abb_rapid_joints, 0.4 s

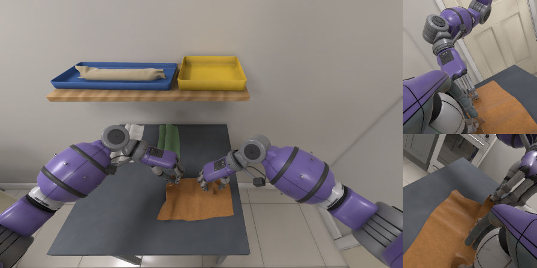R joints 61 35 -54 101 73 -68 -44, 422 -44 44, 0 0 -100, 0 100 0, 32, tips 15 25 124, 21 71 125, 4 72 125, -12 72 122. L joints 55 39 -37 95 94 -75 -57, 427 92 87, -14 -24 -96, -4 97 -24, 0, tips 16 -42 123, 21 -56 125, 5 -55 125, -13 -52 122. Torso joints 436. Base. Head 0 45. Camera 166 0 561, 71 0 -70, 0 -100 0
T_ROB_R: MoveAbsJ [60.9,35.1,-53.5,101.2,73.3,-68.0,-44.1], vmax, fine, tool0;
T_ROB_R: g_MoveTo 31.7;
T_ROB_R: Set_thumb [15.1,24.5,124.2];
T_ROB_R: Set_index [20.8,70.6,125.1];
T_ROB_R: Set_middle [4.2,71.9,125.0];
T_ROB_R: Set_ring [-12.4,71.7,121.9];
T_ROB_L: MoveAbsJ [54.7,38.6,-36.5,95.4,94.0,-75.4,-57.1], vmax, fine, tool0;
T_ROB_L: g_MoveTo 0.0;
T_ROB_L: Set_thumb [15.9,-42.4,122.5];
T_ROB_L: Set_index [21.2,-56.1,124.6];
T_ROB_L: Set_middle [4.6,-54.6,124.5];
T_ROB_L: Set_ring [-12.5,-52.1,121.8];
Set_torso [435.5];
Set_base [0.0,0.0,0.0];
Set_head [0.0,44.7];

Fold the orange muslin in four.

T_ROB_R: MoveAbsJ [59.6,33.6,-54.4,97.3,72.4,-65.8,-47.0], vmax, fine, tool0;
T_ROB_R: g_MoveTo 31.6;
T_ROB_R: Set_thumb [15.2,23.6,124.1];
T_ROB_R: Set_index [20.8,70.5,125.1];
T_ROB_R: Set_middle [4.2,69.9,125.0];
T_ROB_R: Set_ring [-12.5,71.5,122.0];
T_ROB_L: Set_thumb [16.8,-54.1,117.7];
T_ROB_L: Set_index [20.6,-48.2,121.7];
T_ROB_L: Set_middle [4.7,-52.1,123.3];
T_ROB_L: Set_ring [-12.5,-52.5,121.7];
